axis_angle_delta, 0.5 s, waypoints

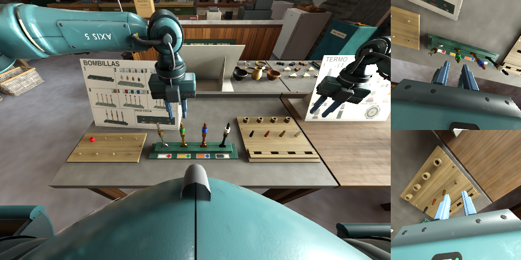R 476 -468 160, 0 0 -100, -50 -86 0, 28. L 408 56 213, 0 0 -100, 4 -100 0, 30. Base. Head 0 50. Camera 106 0 492, 64 0 -77, 0 -100 0

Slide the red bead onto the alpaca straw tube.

right position: 0.0 0.0 0.0
left position: 1.1 10.5 1.5; rotation: 0.05 0.04 1.00 9.5
base: 0.0 0.0 0.0
